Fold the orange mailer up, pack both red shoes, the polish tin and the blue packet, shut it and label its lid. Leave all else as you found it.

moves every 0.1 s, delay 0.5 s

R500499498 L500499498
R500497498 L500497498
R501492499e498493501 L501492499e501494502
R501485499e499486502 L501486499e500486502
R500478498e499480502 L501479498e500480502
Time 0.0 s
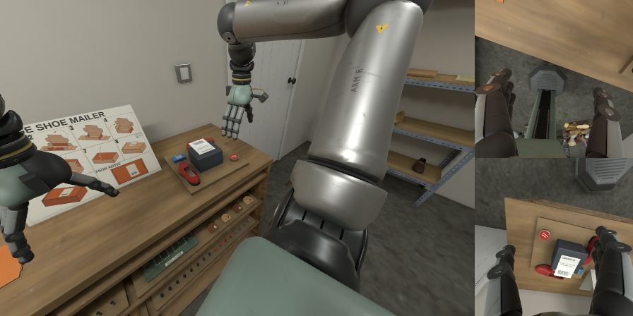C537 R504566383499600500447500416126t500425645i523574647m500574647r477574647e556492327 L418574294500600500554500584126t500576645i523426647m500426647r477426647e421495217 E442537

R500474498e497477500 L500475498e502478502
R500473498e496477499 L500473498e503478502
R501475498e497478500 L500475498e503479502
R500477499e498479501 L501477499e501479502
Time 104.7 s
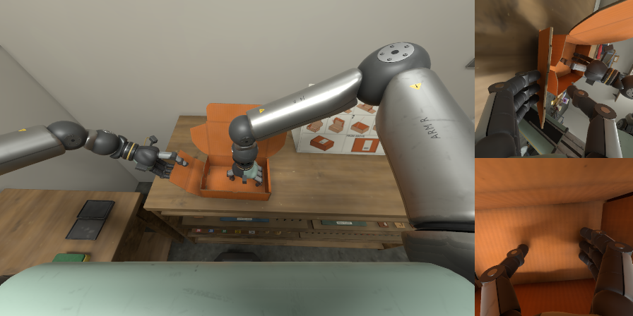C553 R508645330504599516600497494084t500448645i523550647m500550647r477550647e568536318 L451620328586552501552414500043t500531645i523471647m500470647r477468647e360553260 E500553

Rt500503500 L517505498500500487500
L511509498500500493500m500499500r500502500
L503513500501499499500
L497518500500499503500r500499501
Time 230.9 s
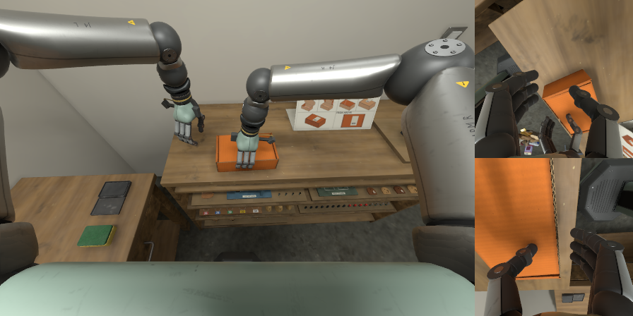C553 R505627343486599501505502400054t500463645i523535646m500535646r477535646e580534315 L460609351505600496541501591050t500534645i523467646m500467646r477467646e405518303 E500553

R510464504497500499500t500501500 L490497439493485504500e480497482
R521454504496501498500e503464488 L491497443493486504500e486492482
R531461490495501497500e512463484 L495498466496492503500e495494490
R538472476495501497500e522469480 L500499487
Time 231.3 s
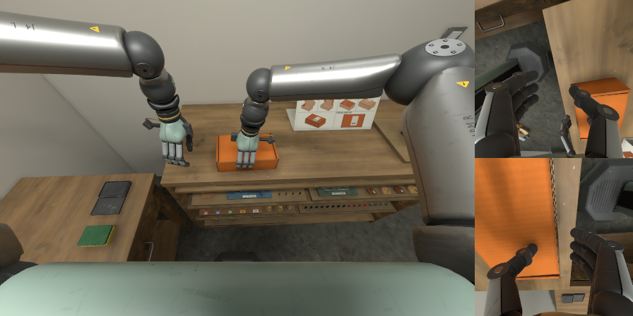C553 R505627343487599500505501400054t500462645i523535646m500535646r477535646e580533315 L455608325502599488519512597050t500534645i523467646m500467646r477467646e394513294 E500553

R540487466494501497500e528482481
R539495461495501497500e532491482
R538499458495501496500e530491481
R538498457495501496500e528489478
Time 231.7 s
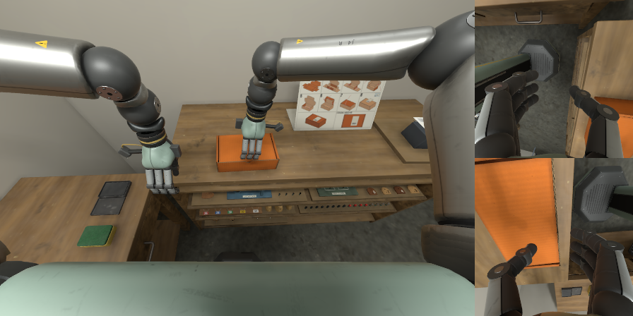C553 R514610343489599496505496400054t500463645i523535646m500535646r477535646e585521310 L451607303500598480500520598050t500534645i523467646m500467646r477467646e388511286 E500553

R537498457495501497500e529493477 L500499498
R537498457495501497500
R538499458495501496500
R534499463495501496500
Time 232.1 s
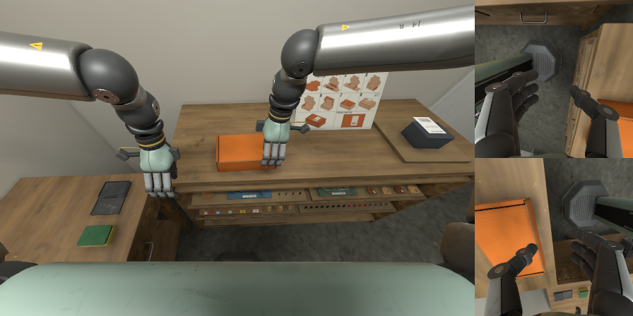C553 R530607327494599489503489401054t500463645i523535646m500535646r477535646e598514301 L451607303500598480500520598050t500534645i523467646m500467646r477467646e388511286 E500553

R519499478
R505499492
hold
R499500500
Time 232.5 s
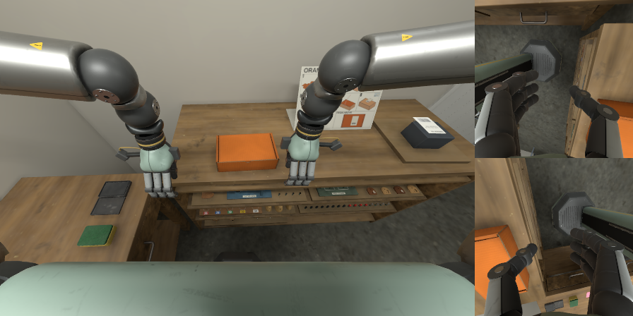C553 R547607308498598482500482402054t500463645i523535646m500535646r477535646e612513290 L451607303500598480500520598050t500534645i523467646m500467646r477467646e388511287 E500553

hold
hold
hold
hold
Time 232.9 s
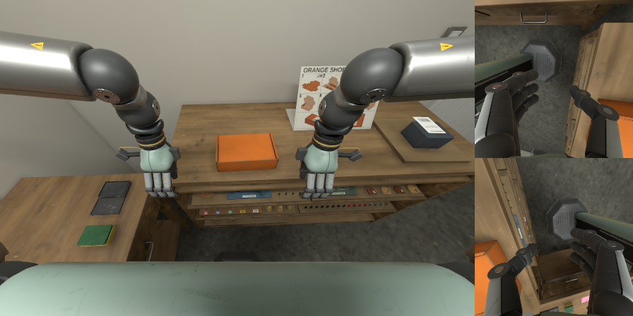C553 R552606303500598480500480402054t500463645i523535646m500535646r477535646e616514287 L451607303500598480500520598050t500534645i523467646m500467646r477467646e388511287 E500553

hold
B500499500
B500496500
L501499498 B499492501
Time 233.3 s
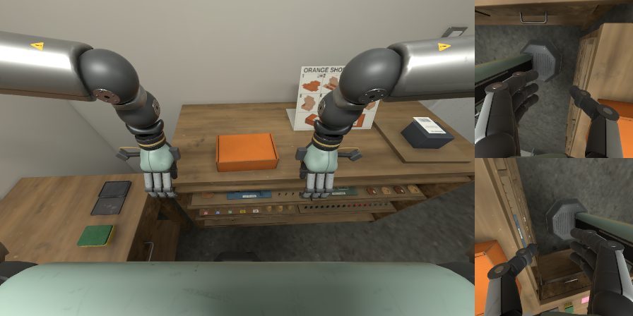C553 R552607303500598480500480402054t500463645i523535646m500535646r477535646e616514287 L451607303500598480500520598050t500534645i523467646m500467646r477467646e388511287 E500553

L502499498 B499488501
B499484502
B499480502
B499476502
B499472503
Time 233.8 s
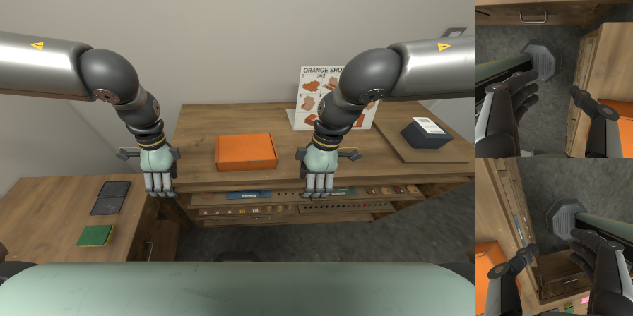C553 R552606303500598480500480402054t500463645i523535646m500535646r477535646e617514287 L451607303500598480500520598050t500534645i523467646m500467646r477467646e389511287 E500553

B498469503
B498466503
B498462504
B497458504
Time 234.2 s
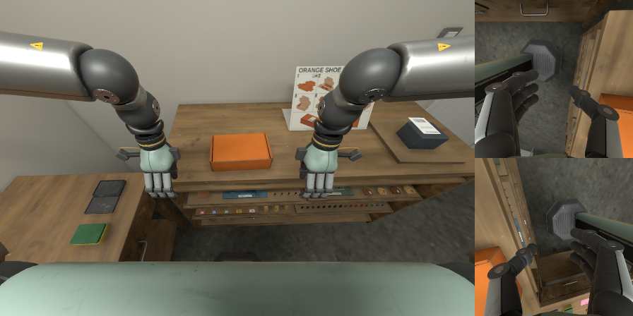C553 R552606303500598480500480402054t500463645i523535646m500535646r477535646e616514287 L451607303500598480500520598050t500534645i523467646m500467646r477467646e388511287 E500553

B497454504
B497453505
B497449505
B497446505
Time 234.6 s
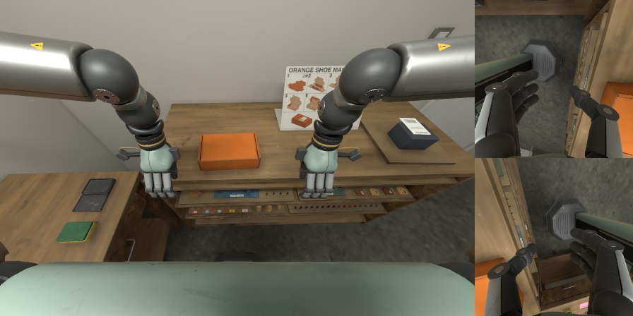C553 R552606303500598480500480402054t500463645i523535646m500535646r477535646e616514287 L451607303500598480500520598050t500534645i523467646m500467646r477467646e388511287 E500553

B497443506
B497442506
B496438506
B496436506
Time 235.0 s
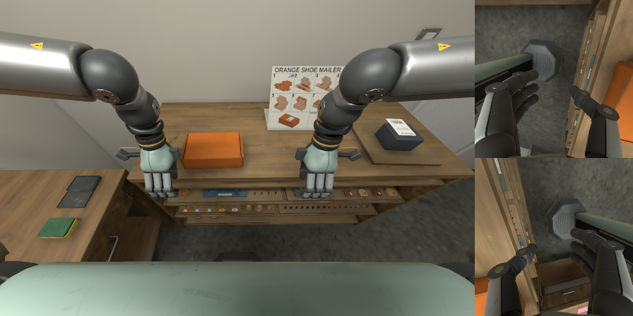C553 R552607303500598480500480402054t500463645i523535646m500535646r477535646e616514287 L451607303500598480500520598050t500534645i523467646m500467646r477467646e388511287 E500553

B496435506
B496431507
B496429507
B497429507
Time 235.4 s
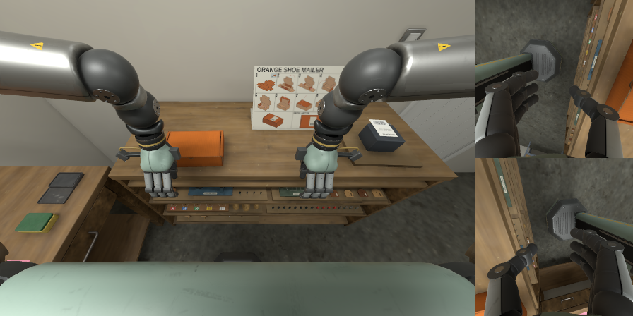C553 R552606303500598480500480402054t500463645i523535646m500535646r477535646e616514287 L451607303500598480500520598050t500534645i523467646m500467646r477467646e388511287 E500553

B496427507
B496427507
B496427507
B496424507
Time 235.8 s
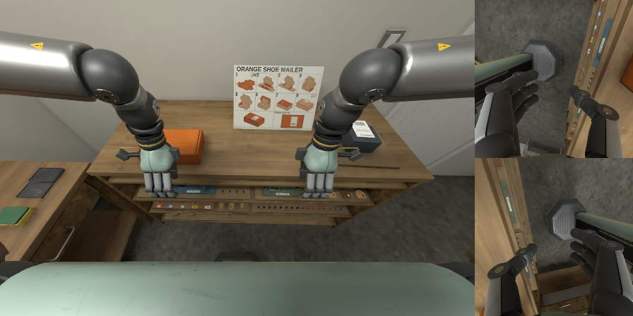C553 R552606303500598480500480402054t500463645i523535646m500535646r477535646e616514287 L451607303500598480500520598050t500534645i523467646m500467646r477467646e388511287 E500553

B496426507
B496425507
B496424508
B496424508
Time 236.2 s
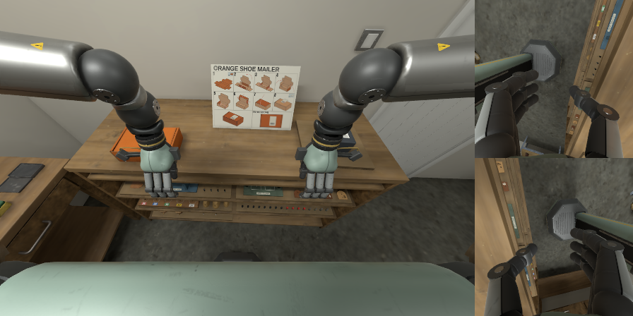C553 R552606303500598480500480402054t500463645i523535646m500535646r477535646e616514287 L451607303500598480500520598050t500534645i523467646m500467646r477467646e388511287 E500553

B495424507
B495424507
B496427507
B496427507
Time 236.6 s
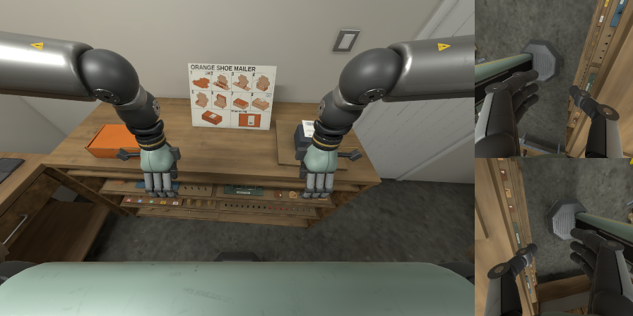C553 R552607303500598480500480402054t500463645i523535646m500535646r477535646e616514287 L451607303500598480500520598050t500534645i523467646m500467646r477467646e388511287 E500553

B496428507
B496429507
B497432507
B497433507
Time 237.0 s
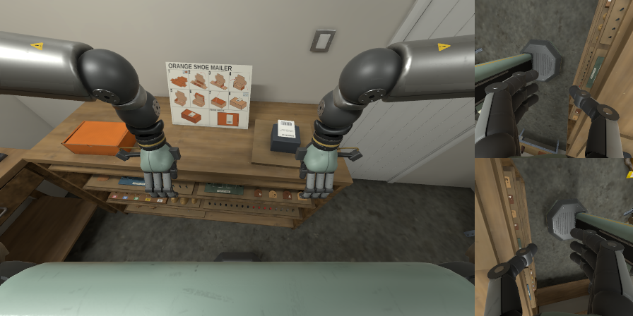C553 R552607303500598480500480402054t500463645i523535646m500535646r477535646e615514287 L451607303500598480500520598050t500534645i523467646m500467646r477467646e387511287 E500553

B496437506
B496439506
B497441506
B497441506
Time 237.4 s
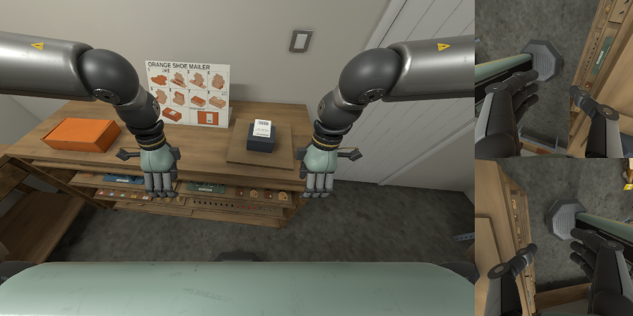C553 R552607303500598480500480402054t500463645i523535646m500535646r477535646e616514287 L451607303500598480500520598050t500534645i523467646m500467646r477467646e388511287 E500553

B497444505
B497448505
B497450505
B497455504
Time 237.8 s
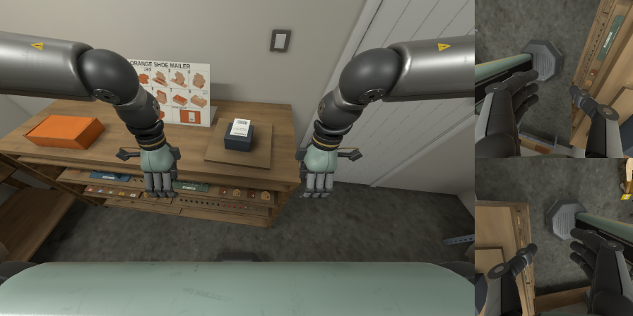C553 R552606303500598480500480402054t500463645i523535646m500535646r477535646e616514287 L451607303500598480500520598050t500534645i523467646m500467646r477467646e388511287 E500553

B497458504
B498461504
B498464504
B498467503
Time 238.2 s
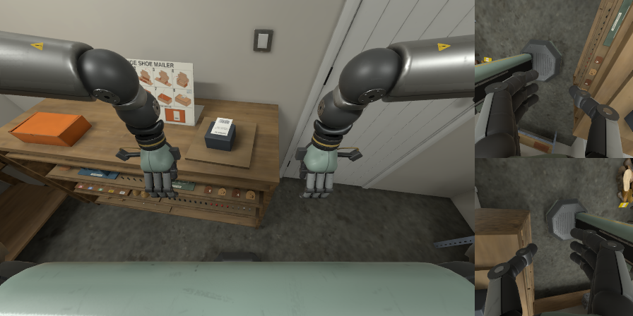C553 R552607303500598480500480402054t500463645i523535646m500535646r477535646e615514287 L451607303500598480500520598050t500534645i523467646m500467646r477467646e387511287 E500553

B498471503
B499475502
B499479502
B499483502
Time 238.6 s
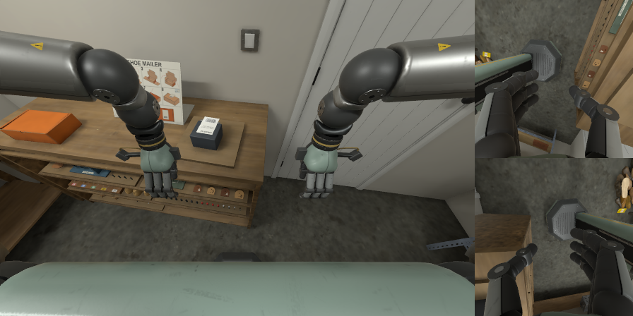C553 R552607303500598480500480402054t500463645i523535646m500535646r477535646e616514287 L451607303500598480500520598050t500534645i523467646m500467646r477467646e388511287 E500553

B499487502
B499491501
B500495500
B500497501
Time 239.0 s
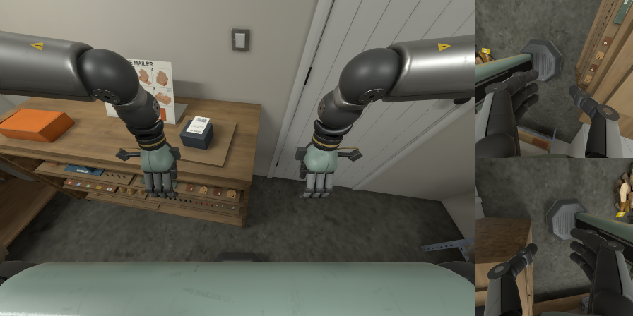C553 R552607303500598480500480402054t500463645i523535646m500535646r477535646e615514287 L451607303500598480500520598050t500534645i523467646m500467646r477467646e387511287 E500553

B500496506
R499499499 B501491514
B502485523
B502479531
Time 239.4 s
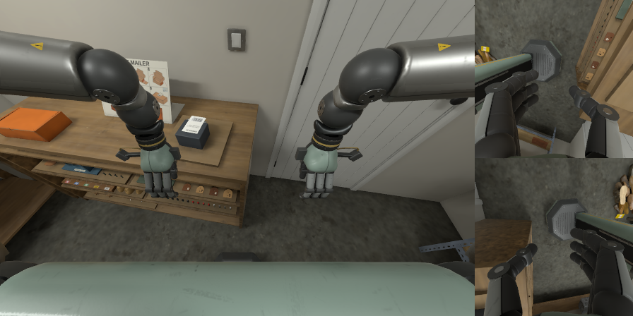C553 R552607303500598480500480402054t500463645i523535646m500535646r477535646e615514287 L451607303500598480500520598050t500534645i523467646m500467646r477467646e387511287 E500553

B502474539
B503470547
B504465555
B505461560
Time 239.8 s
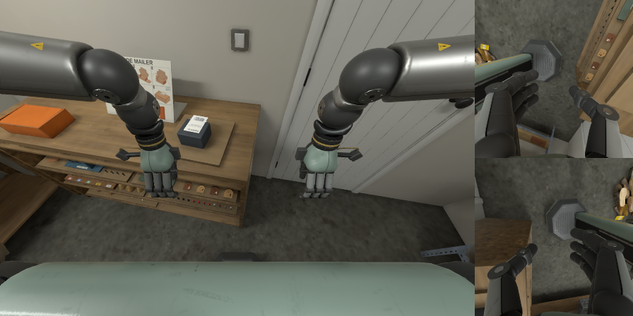C553 R552606303501598480500480402054t500463645i523535646m500535646r477535646e617514287 L452607303500598480500520598050t500534645i523467646m500467646r477467646e389511287 E500553

B506458564
B507455570
B507453574
B507449579
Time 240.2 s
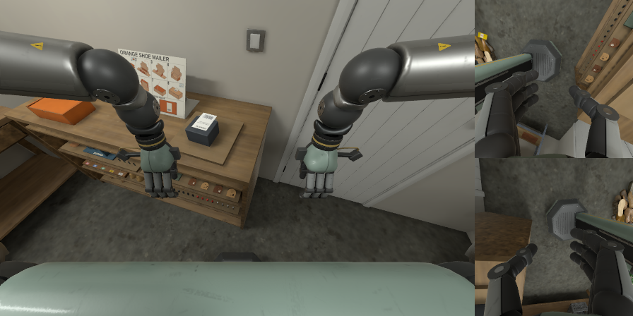C553 R552606303500598480500480402054t500463645i523535646m500535646r477535646e616514287 L451607303500598480500520598050t500534645i523467646m500467646r477467646e388511287 E500553

B507448579
B508447581
B508447583
B508447583
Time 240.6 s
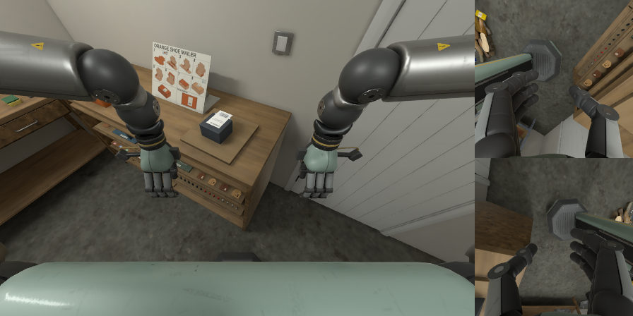C553 R552606303500598480500480402054t500463645i523535646m500535646r477535646e616514287 L451607303500598480500520598050t500534645i523467646m500467646r477467646e388511287 E500553

B507449579
B507449579
B507450577
B507454570
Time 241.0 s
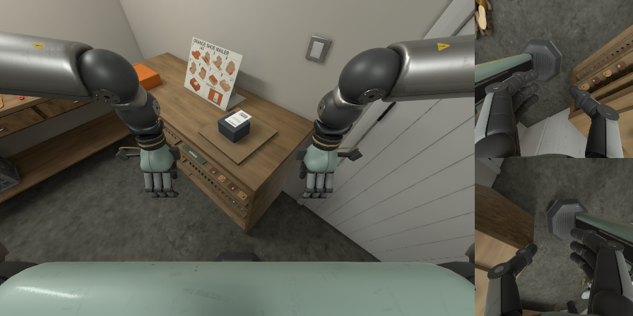C553 R552606303500598480500480402054t500463645i523535646m500535646r477535646e616514287 L451607303500598480500520598050t500534645i523467646m500467646r477467646e388511287 E500553

B506457567
B505461562
B504464556
B504469548
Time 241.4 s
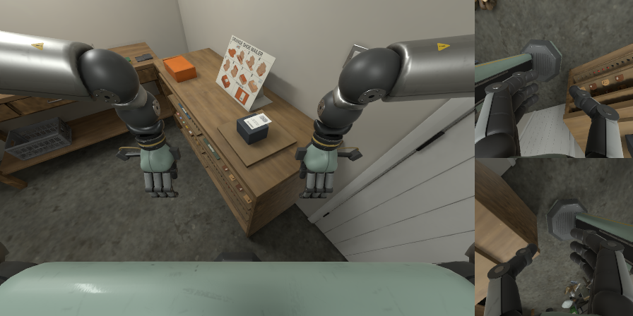C553 R552606303500598480500480402054t500463645i523535646m500535646r477535646e616514287 L451607303500598480500520598050t500534645i523467646m500467646r477467646e388511287 E500553

B503474540
B502479533
B501483525
B501489516
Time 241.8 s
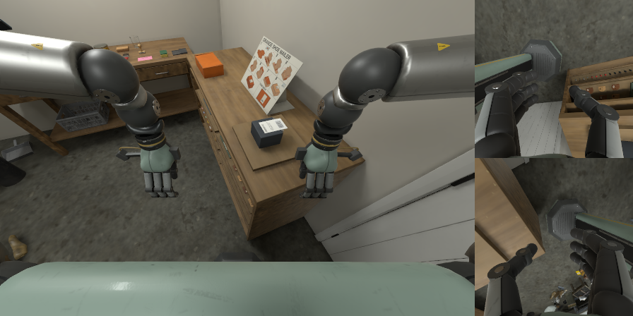C553 R552607303500598480500480402054t500463645i523535646m500535646r477535646e616514287 L451607303500598480500520598050t500534645i523467646m500467646r477467646e388511287 E500553

B501495508
hold
hold
hold
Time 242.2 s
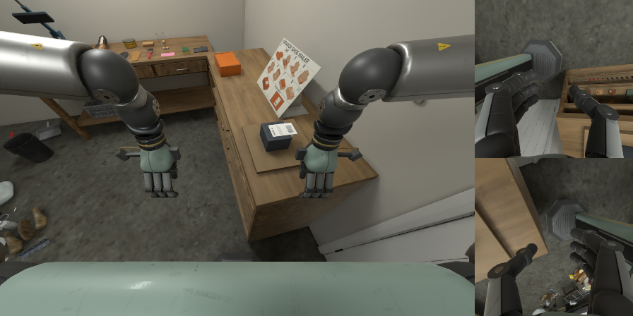C553 R552607303500598480500480402054t500463645i523535646m500535646r477535646e615514287 L451607303500598480500520598050t500534645i523467646m500467646r477467646e387511287 E500553

hold
hold
R500496515500510505500t500503500i500498500m500498500r500498500
R499492531499520510500t500506500i500494500m500495500r500494500
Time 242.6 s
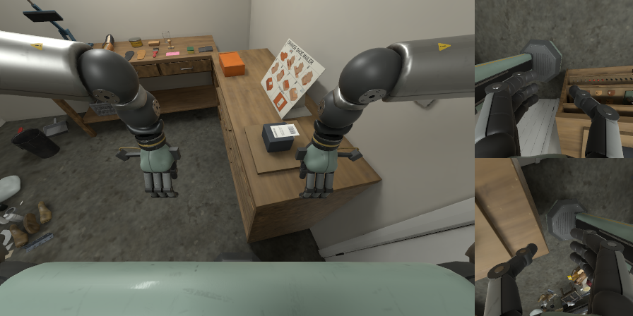C553 R552606303500598480500480402054t500463645i523535646m500535646r477535646e616514287 L451607303500598480500520598050t500534645i523467646m500467646r477467646e388511287 E500553

R500491538498525512500t500509500i500491500m500491500r500491500
R500491538497525512500t500511500i500489500m500489500r500489500
R500492537496524511500t500504499i500499500m500499500r500499500
R501493537495523511500t500512497i500495499m500495499r500495499e505511500
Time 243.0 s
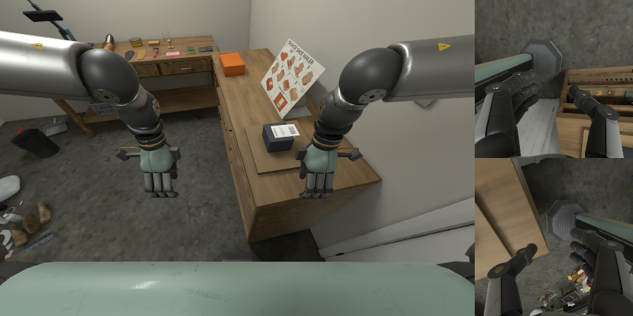C553 R552606306497598480495480402053t500463645i523535646m500535646r477535646e617515286 L451607303500598480500520598050t500534645i523467646m500467646r477467646e388511287 E500553

R504495538493523512500t500502500i500498500m500499500r500498500
R507498538492522512500t500504500i500495500m500496500r500495500
R511502537491522512500m500497501
R514505535490521512500t500506499m500497500
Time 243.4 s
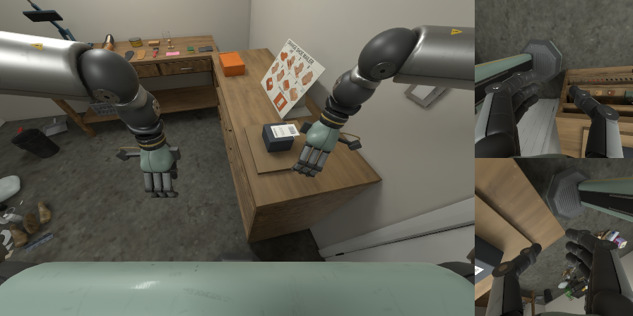C553 R551602323472594481464471411035t500472645i523525647m500525646r477525647e623522283 L451607303500598480500520598050t500534645i523467646m500467646r477467646e387511287 E500553

R516507534488521513500t500515495i500493498m500493498r500493498
R519510533487520513500t500499500i500500501m500499500r500500501
R521512532486519512500i500501501r500501501
R521512531486518512500t500493503
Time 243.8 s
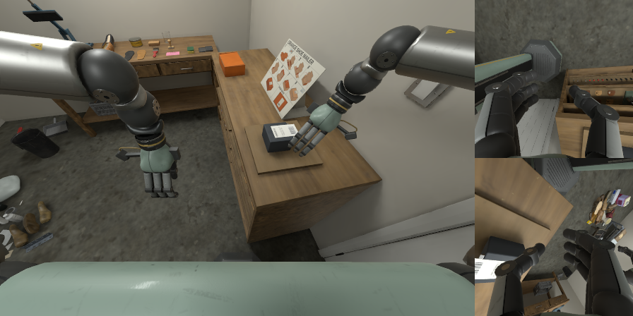C553 R554601340450585482444452432029t500477644i523522646m500523646r477522646e625528285 L451607303500598480500520598050t500534645i523467646m500467646r477467646e388511287 E500553

R521513531484517513500i500501500r500501500
R520513531484515512500
R520513532489510508500e465514531
R518513532496505504500e461516532
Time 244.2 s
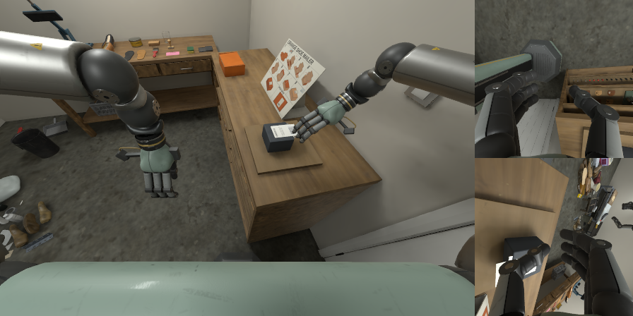C553 R561605355430570485439430462021t500481643i523520647m500520646r477520647e624537289 L451607303500598480500520598050t500534645i523467646m500467646r477467646e387511287 E500553

R510518530e458526530
R502527528
R497525521
R497518512501500499500
